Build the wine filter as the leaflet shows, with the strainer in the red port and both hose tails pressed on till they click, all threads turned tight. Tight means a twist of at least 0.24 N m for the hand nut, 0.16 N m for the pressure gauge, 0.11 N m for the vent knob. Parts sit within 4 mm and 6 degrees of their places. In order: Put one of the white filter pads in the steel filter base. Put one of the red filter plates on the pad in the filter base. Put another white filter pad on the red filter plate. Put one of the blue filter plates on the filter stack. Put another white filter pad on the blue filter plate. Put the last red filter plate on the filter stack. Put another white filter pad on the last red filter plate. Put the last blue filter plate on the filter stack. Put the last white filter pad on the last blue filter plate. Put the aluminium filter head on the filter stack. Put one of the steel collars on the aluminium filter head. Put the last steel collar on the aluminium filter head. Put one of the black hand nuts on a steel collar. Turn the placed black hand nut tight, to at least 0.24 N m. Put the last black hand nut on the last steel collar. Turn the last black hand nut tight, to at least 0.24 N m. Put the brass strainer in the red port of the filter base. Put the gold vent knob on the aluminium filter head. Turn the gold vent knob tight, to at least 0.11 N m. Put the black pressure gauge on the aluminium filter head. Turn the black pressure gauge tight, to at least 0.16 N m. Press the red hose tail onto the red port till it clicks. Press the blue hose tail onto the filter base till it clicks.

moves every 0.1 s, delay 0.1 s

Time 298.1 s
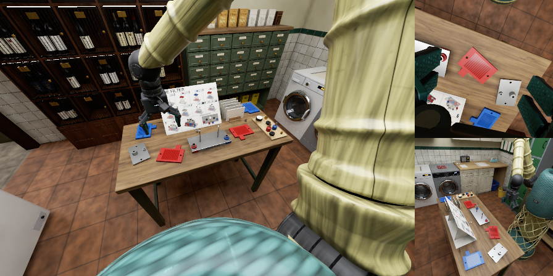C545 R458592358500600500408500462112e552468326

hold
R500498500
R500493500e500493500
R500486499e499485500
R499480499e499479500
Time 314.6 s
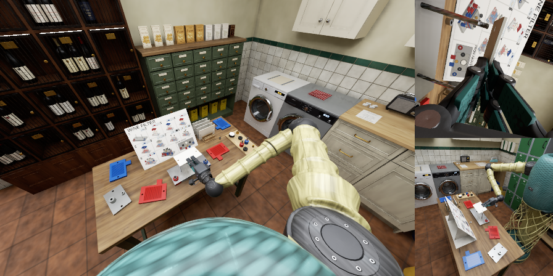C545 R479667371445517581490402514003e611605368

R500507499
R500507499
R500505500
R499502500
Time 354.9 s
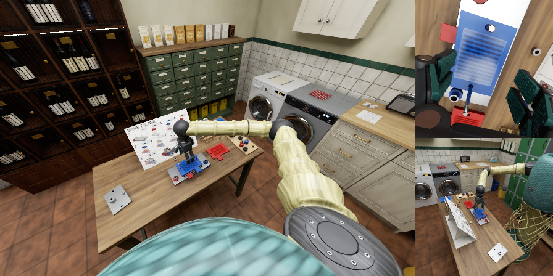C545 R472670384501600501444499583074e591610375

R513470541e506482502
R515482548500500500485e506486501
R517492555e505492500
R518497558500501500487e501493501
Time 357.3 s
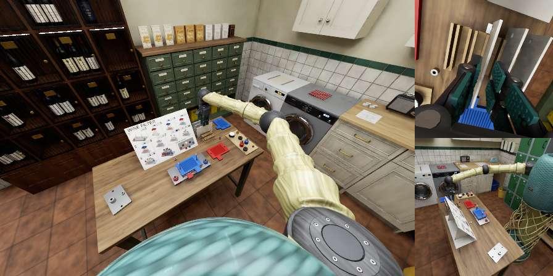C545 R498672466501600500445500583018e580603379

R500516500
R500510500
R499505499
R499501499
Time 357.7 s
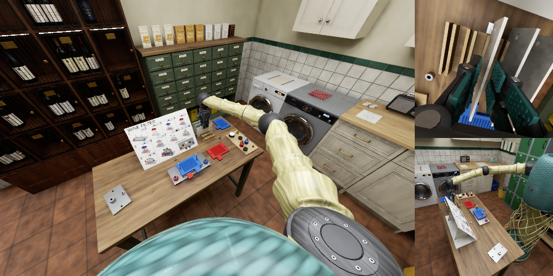C545 R498678466501600500445500583018e579606379

hold
R500499500501500500482
hold
hold
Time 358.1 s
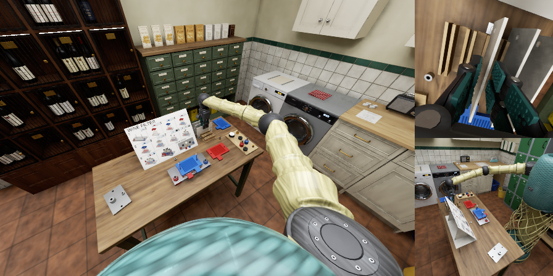C545 R498679466501600501445500583012e579606379

hold
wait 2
R499496499
R499492499
R500486500
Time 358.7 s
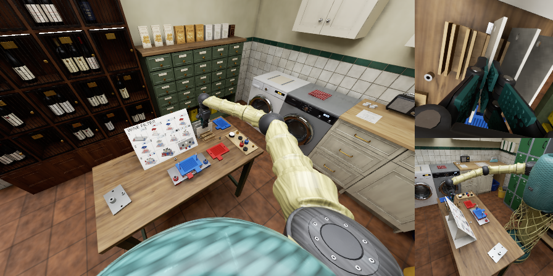C545 R498678466501600501445500583003e580606379

R500480500e502495501
R500473499e502492502
R500467499e503488502
R500459499
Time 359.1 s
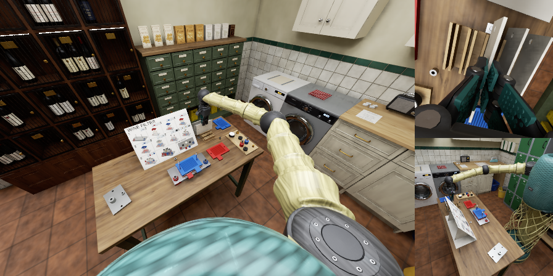C545 R498670465501600501445500583003e581603379

R499453499
R499445499
R498442497500500500500e503477502
R497447489503500502500e514484498
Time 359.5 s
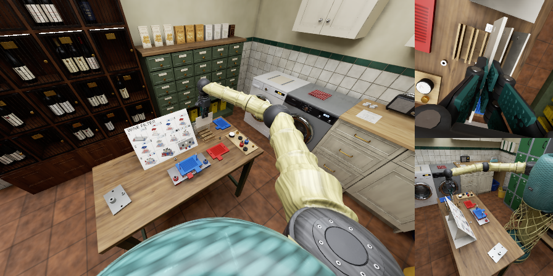C545 R498651465501600501445499583003e583594380

R495458478507500505500
R494473465512500508500
R492486454515500511500
R489495445518500514500
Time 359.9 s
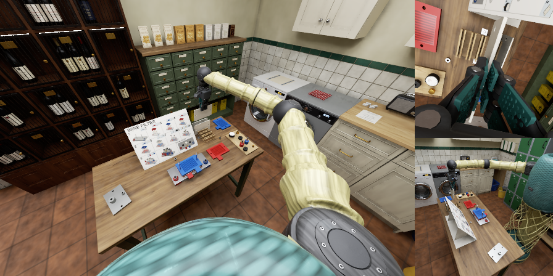C545 R496632457494599513445486583003e594589377

R488499440520499515500e556514472
R487500437521499515500e551516471
R487500436521499515500e542514473
R486500436521499515500e538515474
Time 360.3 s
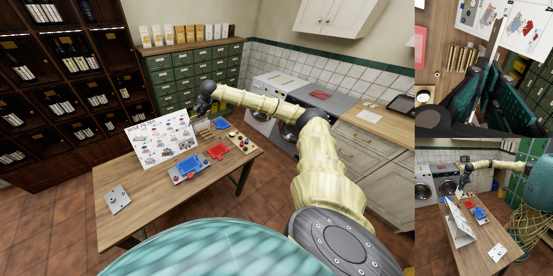C545 R491631433475588541451452573003e617594367

R486502437521499515500e530517477
R487508440520499515500e522523479
R488517444519499514500e516530481
R489528450518499512500e509534484
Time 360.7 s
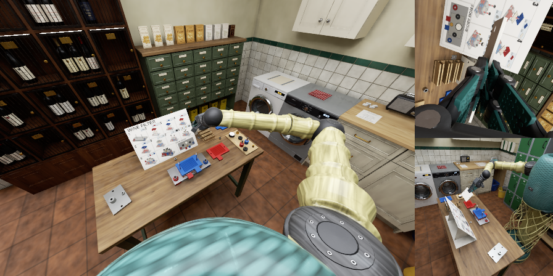C545 R486632407459564564464423553003e629601357

R490538454516499511500e504542483
R491546457515499510500e501548481
R492549459514499510500e497549480
R492547462513499509500e495548480
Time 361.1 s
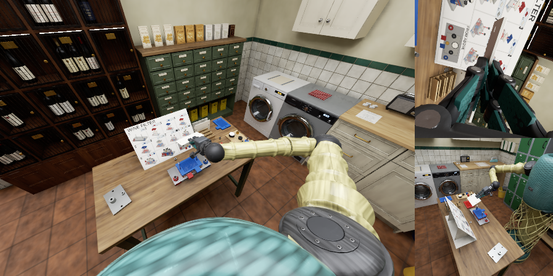C545 R482646387449540576477408533003e631618350

R493542466512500507500e495544481
R495532474509500506500e495534484
R496522482506500504500e496523488
R498513490503500502500
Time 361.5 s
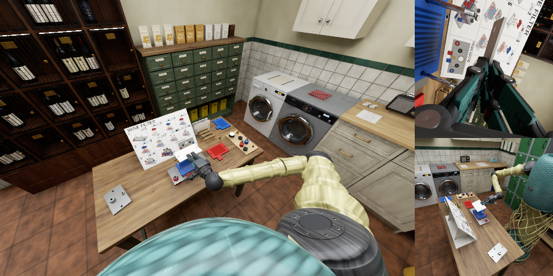C545 R480662373446520581488402517003e629635342

R499506495
hold
R499501499
hold
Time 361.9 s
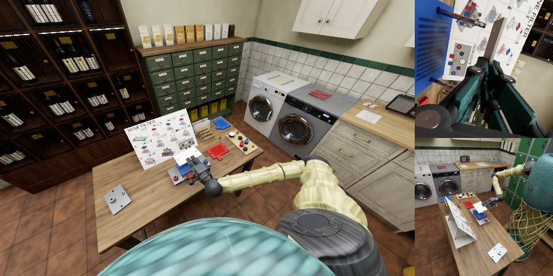C545 R479666371445517582490401514003e628639341

hold
R500501500
R500502500
R500505500
R500507500501499501500
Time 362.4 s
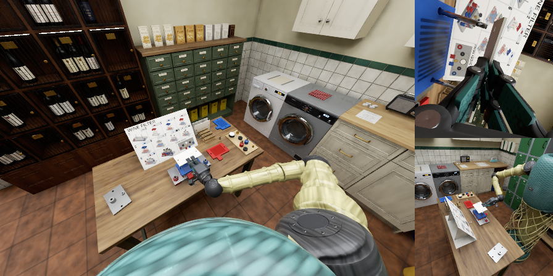C545 R479667371445517582490402514003e628639341

R499508500
R500507500500500500500
R500505500
R499503500
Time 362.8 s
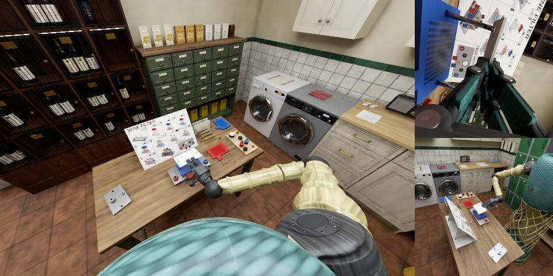C545 R479670371445516582491401513003e628640340

R499502499
hold
hold
hold
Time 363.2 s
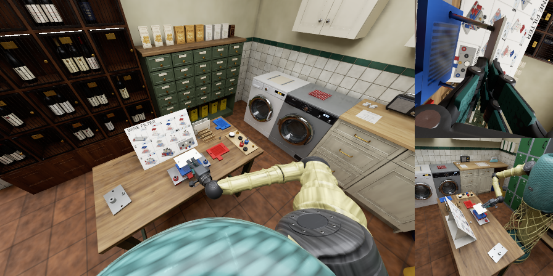C545 R479671371445517582491401514003e628640340

R500504500499500499500
R500510500498500499500
R499519500497500498500e498506498
R499525500496500497500e497507498
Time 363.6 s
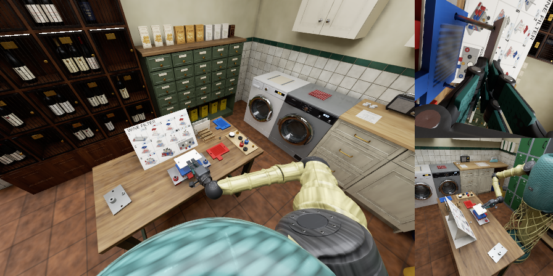C545 R479674371445519581489402515003e628640340

R499524500496500497500e497506499
R499519501497500498500e498504499
R500512501498500499500
R500505501
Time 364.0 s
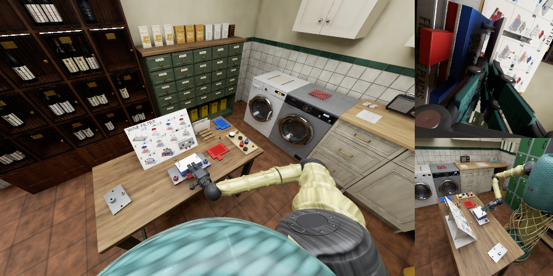C545 R479683371446524580486403520003e627643339

hold
R499500500
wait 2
R499500500500500500505
hold
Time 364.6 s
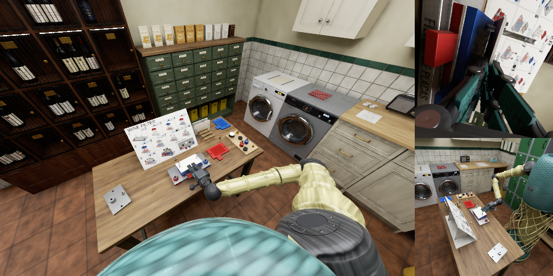C545 R479684371446525580486403521003e626643339

R500499500500500500510
R501498498500500500504
R504496494
R507495488
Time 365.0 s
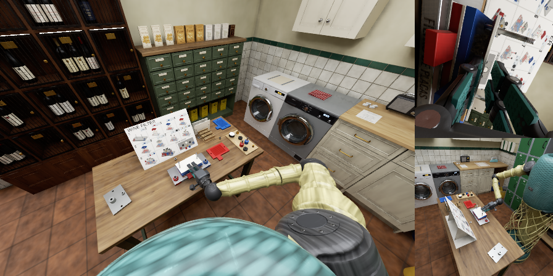C545 R479683370446525580486403521011e627643339

R511493484500500500506
R512490481
R513486483500499498500e512491494
R513483489500499494500e513487497
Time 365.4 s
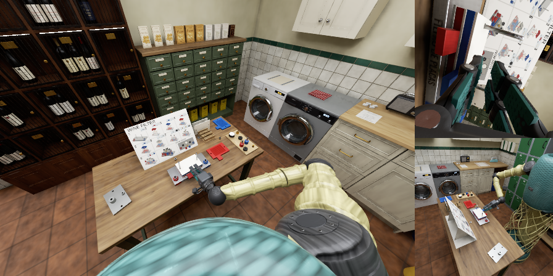C545 R484679363446525580486403521016e631640337

R515481501499497487507
R519481513497494477500
R522484520495490471508
R523488523494487469500
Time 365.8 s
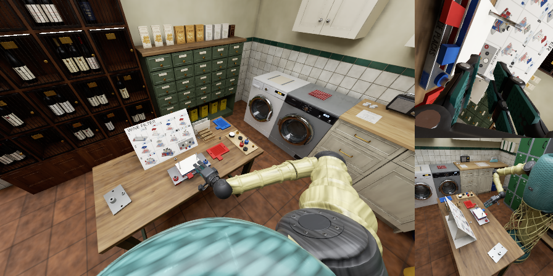C545 R492672365449541576461411522026e637629339

R524491524494486468507e514451509
R525494525493483468500e510455506
R525497525492481469500e509459505
R526499526491480470508e505464506
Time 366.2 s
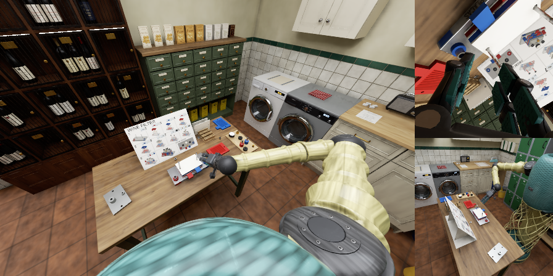C545 R502669376459568560421440514039e643608343

R526503525489478472500e501472506
R525506526488477474500e497478508
R525513526487475476500e493485510
R525520526486474477500e488490514
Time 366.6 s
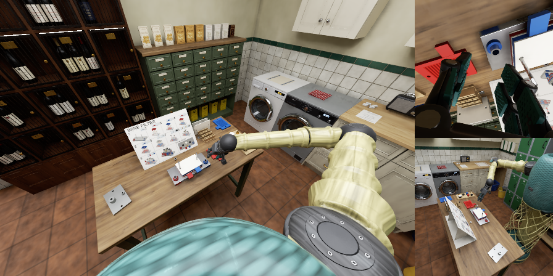C545 R514671386475589537403477491047e644595345

R525528525485474479500e483496517
R523533524484474481500e478502520
R520531520486478485500e480506517
R514523515490484490500
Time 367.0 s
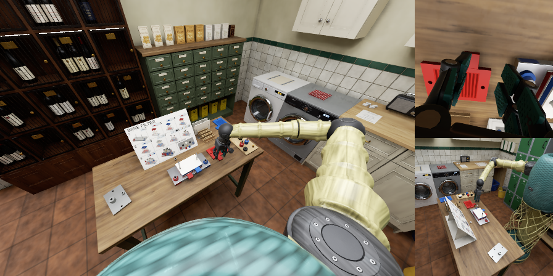C545 R524684396493599509410498456047e638593351

R509514508494490494500
R504506503497495497500
R500501501
hold
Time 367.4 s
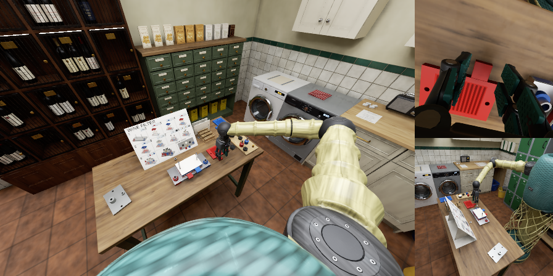C545 R528689400500600500417500445047e633595355

hold
R500500500
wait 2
R499503500
R499508500
